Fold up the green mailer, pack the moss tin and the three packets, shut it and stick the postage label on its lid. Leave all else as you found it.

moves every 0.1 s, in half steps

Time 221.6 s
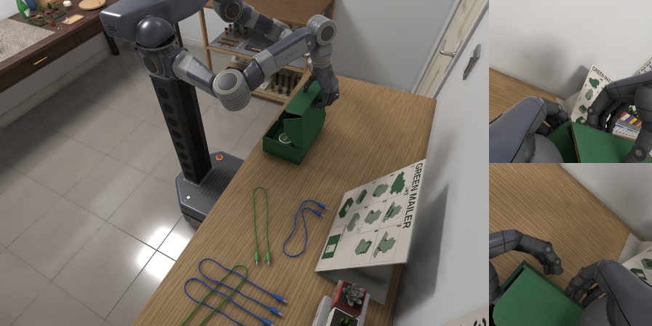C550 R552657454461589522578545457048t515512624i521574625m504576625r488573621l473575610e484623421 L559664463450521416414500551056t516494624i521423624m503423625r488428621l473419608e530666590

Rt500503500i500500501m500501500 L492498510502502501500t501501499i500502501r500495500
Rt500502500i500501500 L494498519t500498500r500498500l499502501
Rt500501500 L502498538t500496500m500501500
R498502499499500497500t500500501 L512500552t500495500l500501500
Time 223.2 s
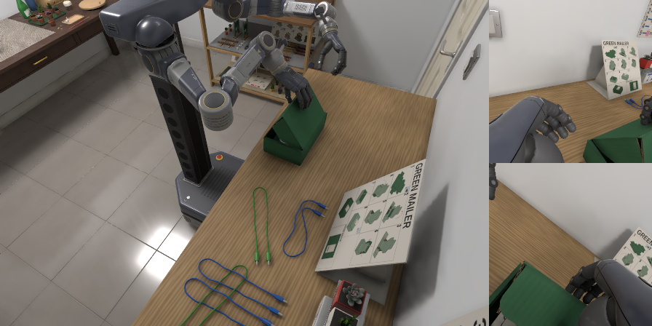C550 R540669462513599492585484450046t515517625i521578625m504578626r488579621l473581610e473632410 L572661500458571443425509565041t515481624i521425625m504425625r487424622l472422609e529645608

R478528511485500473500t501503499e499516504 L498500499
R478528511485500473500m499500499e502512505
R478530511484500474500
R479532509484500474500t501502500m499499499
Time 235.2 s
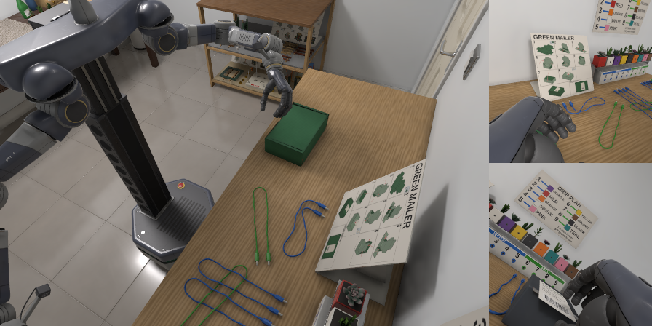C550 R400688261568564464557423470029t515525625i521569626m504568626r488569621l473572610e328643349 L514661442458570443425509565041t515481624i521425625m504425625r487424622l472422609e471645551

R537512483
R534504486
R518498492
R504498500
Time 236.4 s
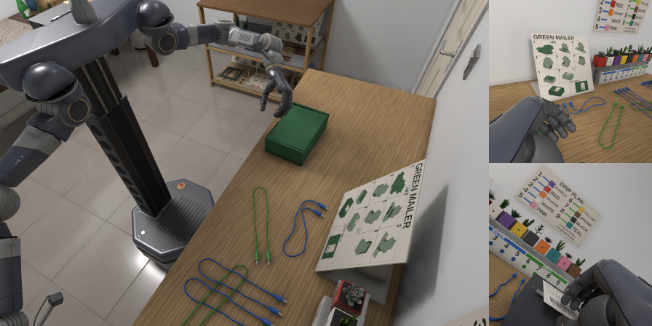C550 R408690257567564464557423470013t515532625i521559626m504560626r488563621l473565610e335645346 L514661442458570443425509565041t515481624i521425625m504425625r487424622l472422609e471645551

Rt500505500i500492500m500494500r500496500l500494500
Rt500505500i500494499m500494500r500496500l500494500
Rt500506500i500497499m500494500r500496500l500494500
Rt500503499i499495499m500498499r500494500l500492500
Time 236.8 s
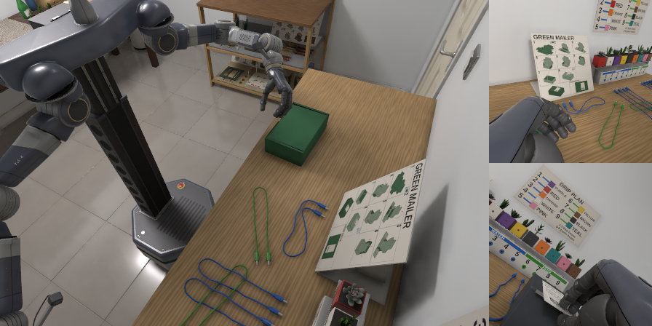C550 R408690257568564464557423470005t515534625i521554626m504555627r488558621l473558610e335645346 L514661442458570443425509565041t515481624i521425625m504425625r487424622l472422609e471645551

Rt501508497i499494498m500498498r500488500l500491499
Rt501509497i499493498m500497497
R499498502
R491492507r500498499l500499500
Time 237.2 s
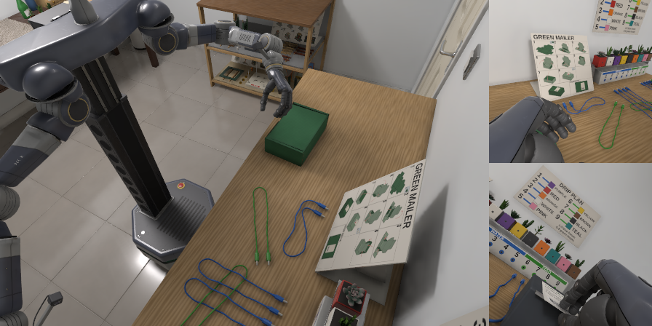C550 R408690257568564464556423470002t514536625i521552626m504553625r487550623l472549609e335645346 L514661442458570443425509565041t515481624i521425625m504425625r487424622l472422609e471645551

R480482512t501509497m500499500r501497498
R470468516t502509497i500491497m500498500r501496498
R461452521t502509497m500497499
R461446523t502509497i499492497r500499500
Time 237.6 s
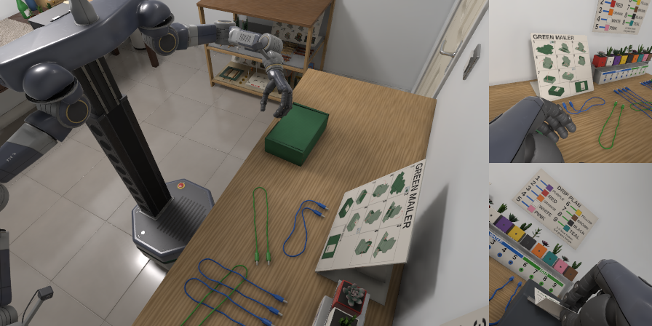C550 R403684260567564464557423470000t515540623i522550626m504553625r488547621l472549609e327640349 L514661442458570443425509565041t515481624i521425625m504425625r487424622l472422609e471645551

R463440522m500496498
R468432520
R469422518r500499500e463442522
R469414518e468436522
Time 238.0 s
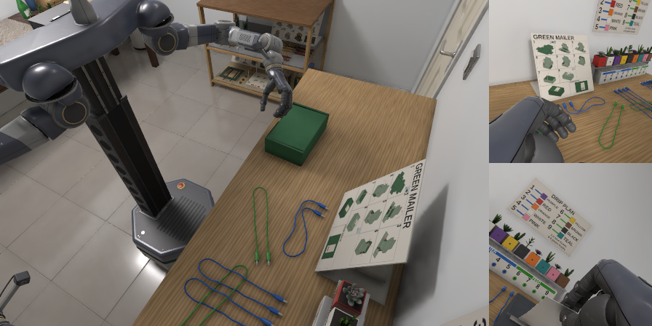C550 R395669264567564464557424470000t515539624i520550625m504552625r488547621l472549609e318630354 L514661442458570443425508565041t515481624i521425625m504425625r487424622l472422609e471645551

R472416517e474440522 L499498504
R482446512e487462512 Le500496500
R493480506
hold
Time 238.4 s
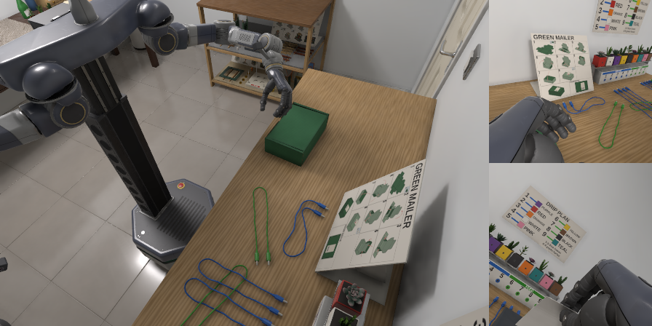C550 R391658266567564464557424470000t515539624i520550625m504552625r488546621l472549609e314621357 L514661442458570443425509565041t515481624i521425625m504425625r487424622l472422609e471645551

hold
hold
hold
hold
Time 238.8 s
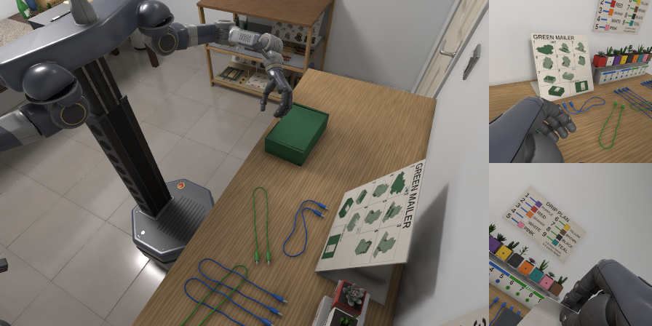C550 R392658266567564464557423470000t515539624i520550625m504552625r488546621l472549609e314621357 L514661442458570443425509565041t515481624i521425625m504425625r487424622l472422609e471645551

R497498503
hold
hold
hold
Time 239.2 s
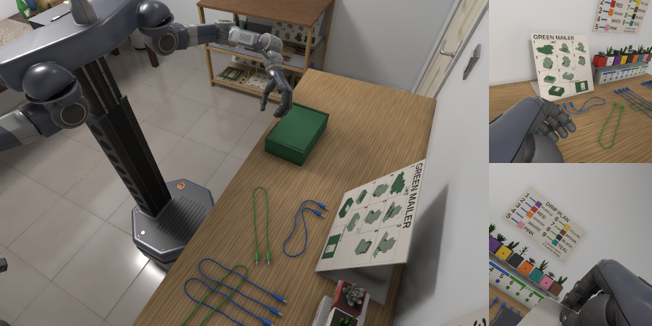C550 R391658266567564464557423470000t515539624i520550625m504552625r488546621l472549609e314621357 L514661442458570443425509565041t515481624i521425625m504425625r487424622l472422609e471645551

B500503500
B501510500
Rt501508497m501498499r500499500 B503519500
B504530500
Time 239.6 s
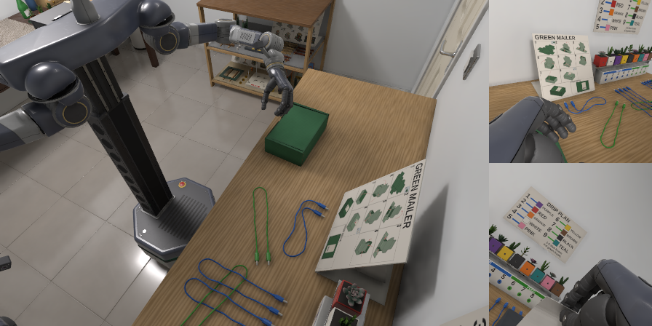C550 R393658269568564464557423469000t515539623i520550625m504552625r488546621l472549609e317621361 L515661444458571443425509565041t515481624i521425625m504425625r487424622l472422609e473645554

B505540500
B506548500
B507554500
B507559500
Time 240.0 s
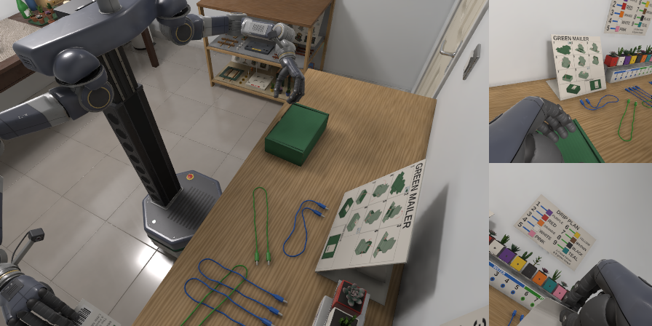C550 R406658286567564464557423470000t514539623i520550625m505552625r488546621l472549609e328621377 L528661462458570442425509565041t515481624i521425625m504425625r487424622l472422609e485645571

B508563500
B509566500
R500498504 B509567500
B508566500
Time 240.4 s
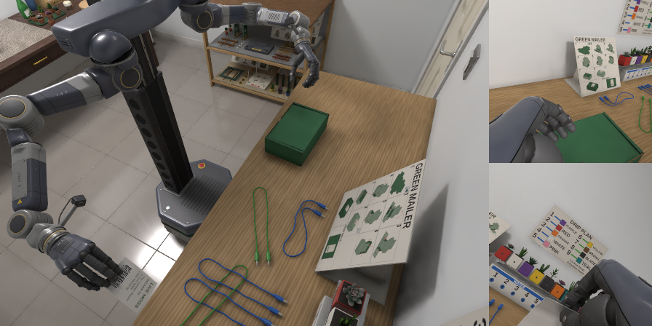C550 R423658309567564464557423470000t514539623i520550625m505552625r488546621l472549609e346621400 L545661485458570443425509565041t515481624i521425625m504425625r487424622l472422609e502645594

B508563500
B507558500
B506552500
B506545500
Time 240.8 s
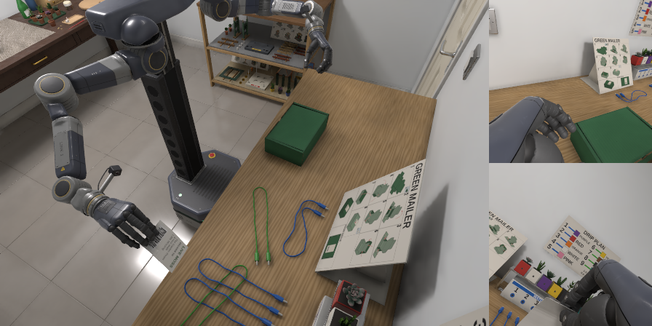C550 R438657331567564464557423470000t514539623i520550625m505552625r488546621l472549609e361621422 L561661507458570442425509565041t515481624i521425625m504425625r487424622l472422609e517645615

B505537500
B503528501
B502518501
B501508500
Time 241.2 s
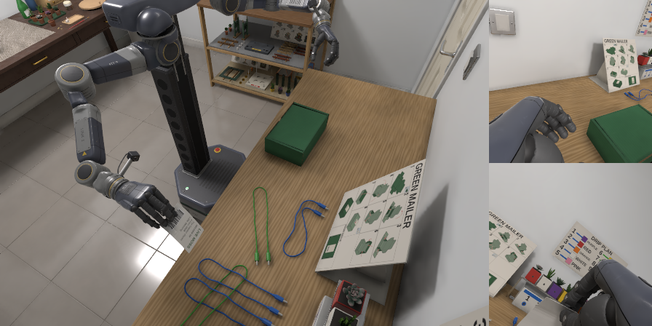C550 R446657342567564464557423470000t514539623i520550625m505552625r488545621l472549609e368621432 L569661518458570442425509565041t515481624i521425625m504425625r487424622l472422609e525645626

hold
hold
hold
hold
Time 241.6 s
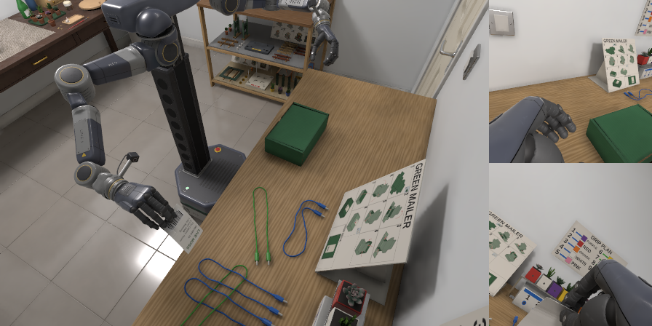C550 R445658341567564464557423469000t514539623i520550625m505552625r488545621l472549609e369621432 L568661517458571443425509565041t515481624i521425625m504425625r487424622l472422609e525645626

R502494505500500500500
hold
hold
R497500501
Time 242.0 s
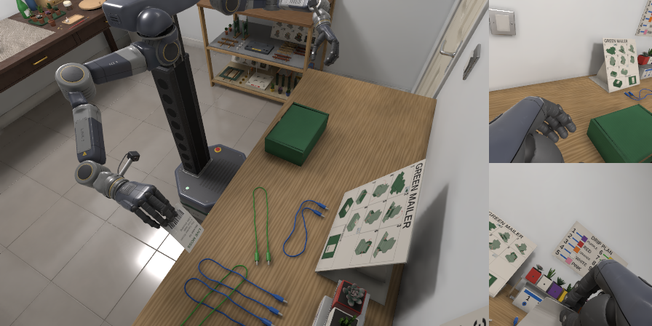C550 R446658341567564464557424469000t514539623i520550625m505552625r488545621l472549609e369621432 L568661517458570443425509565041t515481624i521425625m504425625r487424622l472422609e525645626

hold
R501498507 L497500501501502498500t500496500i500503500m500503500r500504500l500504500
R523498535 L498502488504512491500t500495500i500505500m500505500r500505500l500505500
R549496567497500497500e480486522 L499504471507524481500t500495500m500505500r500505500l500505500
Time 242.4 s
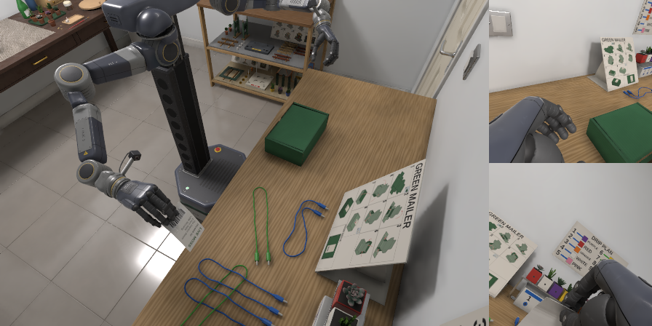C550 R448658344568564464557424469000t514539623i520550625m505552625r488545621l472549609e367621434 L568661516458572445428510568036t515478624i521427625m504428625r487427622l472425609e527645625

R562496583e489454517 L496506462512530477500t500496500i500505500m500505500r500505500l500505500
R561498585499502497500e501438507 L496506462512532475500t500496500i500504500m500505500r500505500l500505500
R559498584499502497500e504444506 L496506462510532474500i500505500m500505500r500505500l500505500
R559502584499502497500e506466502 L493508463510532476500t500496500i500505500m500505500r500505500l500505500
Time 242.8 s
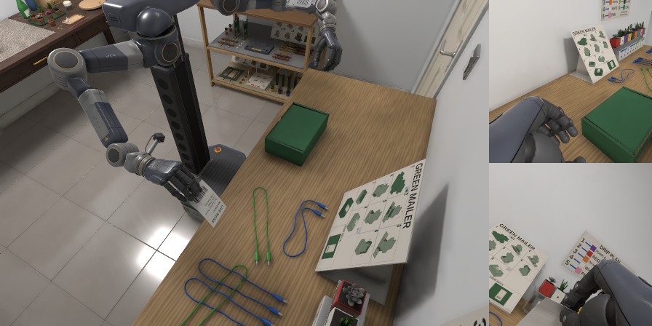C550 R462658362569562462554422470000t514539623i520550625m505552625r488545621l472549609e366610437 L568663508461584462448515584025t515474624i521433625m504434625r487433622l472431609e535642615

R559500584497502497500e504482500 L491506462510532476500t500496500i500505500m500505500r500505500l500505500
R559498584497500497500e503498497 L491506462510532474500t500496500i500505500m500505500r500505500l500505500
R560498582497500497500e500516496 L491506462510532474500t500496500i500505500m500505500r500505500l500505500
R562496583498500495500e504522489 L494506461512530475500t500496500i500505500m500505500r500505500l500505500
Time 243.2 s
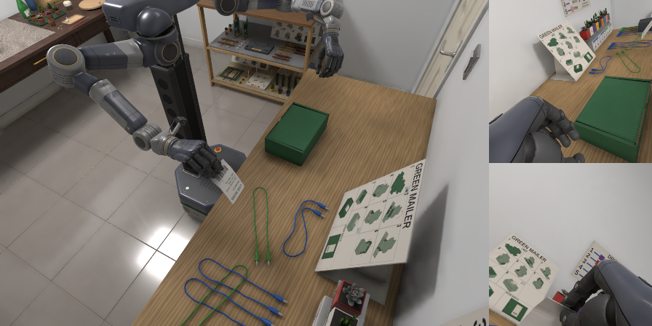C550 R475658380570560461552420471000t514539623i520550625m505552625r488545621l472549609e366610437 L566665499471593477474515595015t515469624i521439625m504440625r487439622l472438609e541638604

R561498585e517516479 L494508461512530475500t500496500i500505500m500505500r500505500l500505500
R562498583497502497500e523516470 L491508462510532476500t499496500i500505500m500505500r500505500l500505500
R562500583497502497500e533520461 L491508464510532476500t499496500i500505500m500505500r500505500l500505500
R562500583497502497500e545522453 L493508463510532474500t500495500i500505500m500505500r500505500l500505500
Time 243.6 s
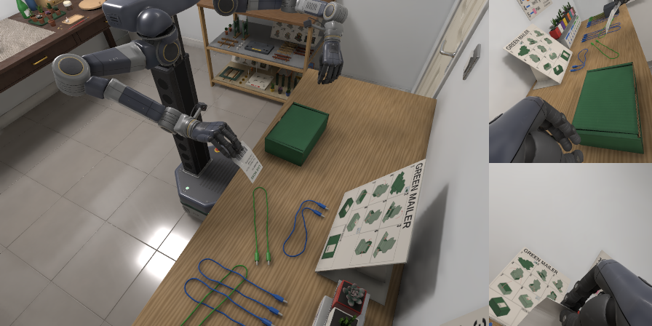C550 R489658398571557459550418471000t514539623i520550625m505552625r488545621l472549609e371614431 L566668491485598491500509600004t515465624i521445626m504446626r487446622l472444609e545633592

R560498582e559526450 L491508462512532475500t500495500i500505500
R560498582497500497500 L490508466512530477500t500495500
R559500584497500497500e574556450 L493504480506518485500i500502500
R561500585497502497500 L498500495t501492497i500506498m500502499
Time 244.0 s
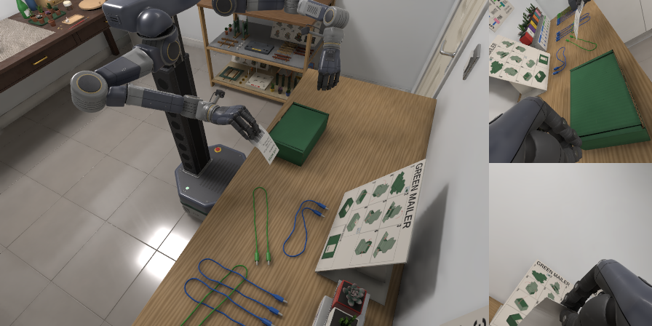C550 R503658416572555458547417472000t514539623i520550625m505552625r488545621l472549609e385622420 L565669484500600500521500598000t515460625i521448626m504449625r487449622l472447609e547629581

R561498585 Lt502485494i499509496m500504498
R560498587496502499500 Lt502481492i499511495m501505497
R560498587497502497500 Lt502486494i499509496m501503498
R561498585e630566492 Lt501496499i500504499m500501500
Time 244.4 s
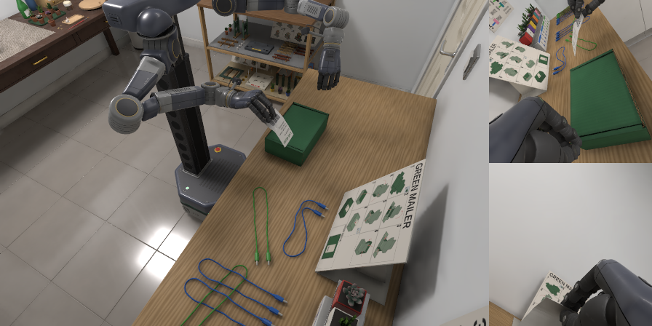C550 R516657434572553456545415473000t514539623i520550625m505552625r488545621l472549609e409638413 L565670484500600500521500598000t515456623i521449626m504451624r487449622l472447609e547629581

R560500582499500497500e633558508 Lt500500499i500502499m499500500
R560500582497502497500e629558521
R558506581498502495500e620556535
R553516577496500494500e604548542 Lm501500500
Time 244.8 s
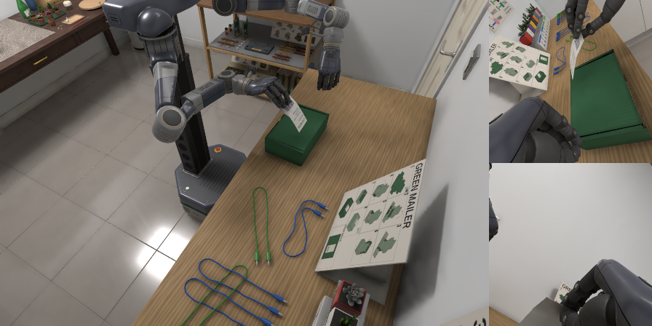C550 R530658451573551454543414473000t514539623i520550625m505552625r488545621l472549609e437650417 L565669484500600500520500598000t514458623i522449625m503451625r487449622l472447609e547629581

R532538554496500494500e563540536
R511560526497500492500e525534525 L495498496501502498500
R496568509497500492500e502530516 L479506466499512493500
R491566505e497524512 L464516429494520489500t501497500
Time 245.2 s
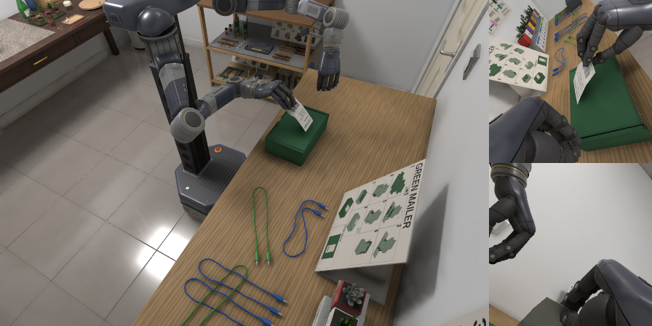C550 R534670459575546453539411476000t514539623i520550625m505552625r488545621l472549609e445658423 L564670482502600499524500597000t515458623i522449625m504450625r487449622l472447609e547629578

R490556503e496518509 L458520412493524486500
R490548503 L458520412495526485500
R491540505 L457520414495526485500
R491534507 L456520416493526484500i499503499e481506423
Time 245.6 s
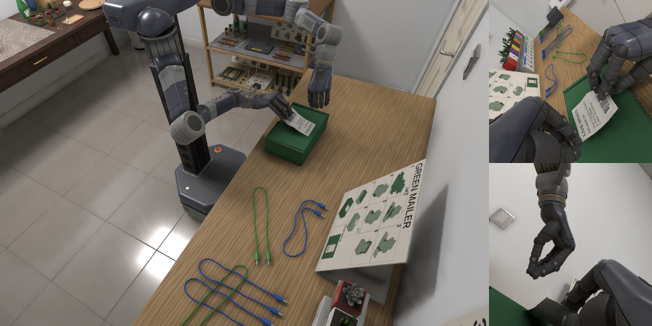C550 R533681460575546453538411476000t514539623i520550625m505552625r488545621l472549609e444663426 L555675462511599494542500591000t515458624i522448625m504450625r487449622l472447609e545632562

R494520504 L463526431493522486500e482508432
L473532450495514491500e483514452
L484536476498508495500
L491538494
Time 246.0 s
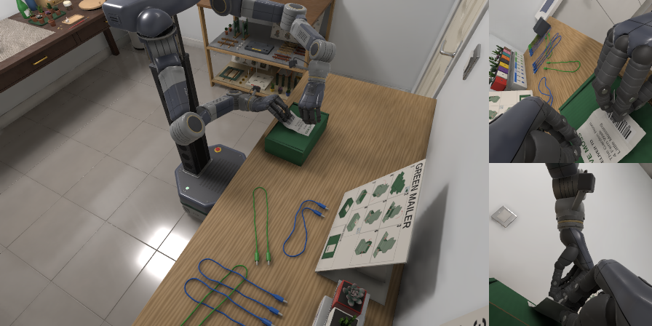C550 R532684460575546453539411475000t514539623i520550625m505552625r488545621l472549609e444664426 L550682450517598490553499585000t515458624i521448626m504450625r487449622l472447609e542634551

R499498504 L496538505498500499500
L496536505i500503499
L497522503
hold
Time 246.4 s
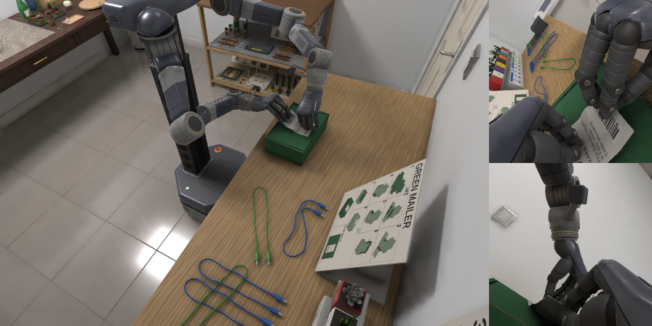C550 R532683460575546453539411476000t514539623i520550625m505552625r488545621l472549609e444664426 L549688450518598488553501585000t515459624i521450625m504450625r487449622l472447609e541638551

Lt500497499
hold
hold
Lt501497499
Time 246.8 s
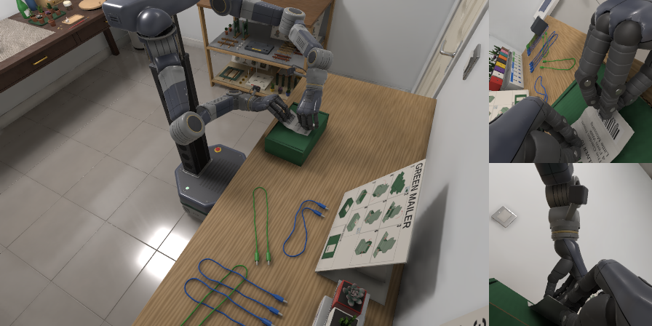C550 R532684460575546453539411475000t514539623i520550625m505552625r488545621l472549609e444664426 L549688449518598488553501585000t514459624i521450625m504450625r487449622l472447609e541638551

R500500500
R501500498 Li501500500
R501500498498500499500 Lt500498499
hold
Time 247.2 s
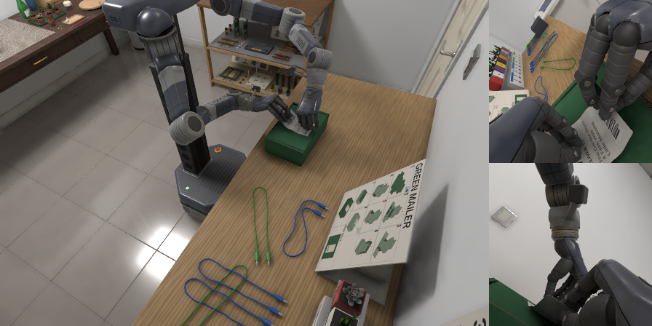C550 R532684460575545453538411476000t515539623i520550626m505552625r488545621l472549609e444664426 L549688449518598488553501585000t514459624i522450625m504450625r487449622l472447609e541638551

hold
hold
Rt501504499i500496498
Rt500501500i500499500m500499500
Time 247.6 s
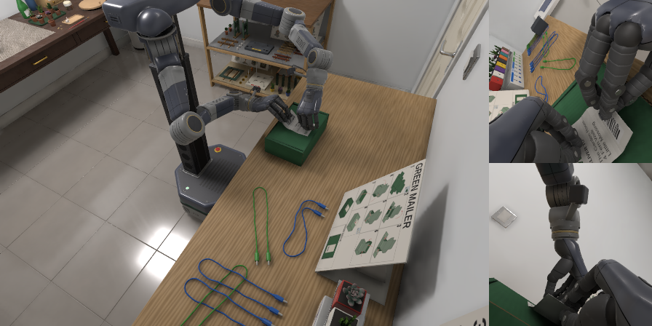C550 R532684460575545452538411476000t515539623i521550626m505552625r488545621l472549609e444664426 L549688449518598488553501585000t514459624i522450625m504450625r487449622l472447609e541638551

Rt500499500i500501500m500501500r500502500l500502500
Rt500497500i500503500m500503500r500503500l500503500
R499498502t500496500i500504500m500505500r500505500l500504500
Rt500492500i500510500m500509500r500507500l499511501
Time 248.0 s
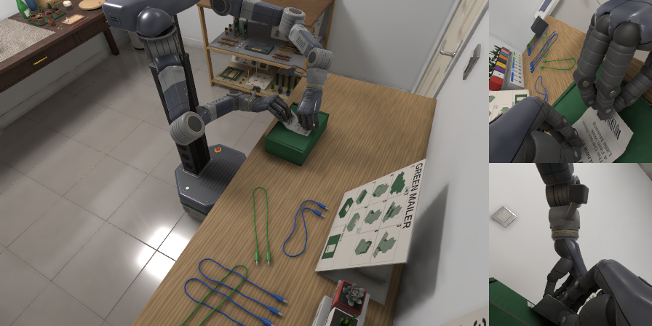C550 R532684460575545452538411476002t515537623i521553625m505554625r488548621l473552609e444664426 L549688449518598488553501585000t514459624i522450625m504450625r487449622l472447609e541638551

Rt499484500i500512499m500512500r500516501l499517500
Rt500483500i500513500m500511500r500515501l500514500
Rt500485500r500509500l501509500
Rt500491500r500507500l501505500
